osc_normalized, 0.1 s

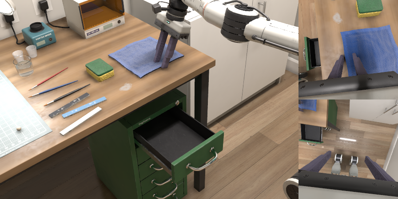R 440 14 1018, 0 0 -100, 0 -100 0, 128. L 656 370 777, 9 34 -93, 100 -2 9, 34. Camera -213 1036 1478, 64 -44 -62, -61 -79 -7

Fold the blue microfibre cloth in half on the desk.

[0.000, 0.000, 0.000, 0.000, 0.000, 0.000, -1.00, 0.003, 0.000, 0.000, 0.000, 0.000, 0.000, 0.85]
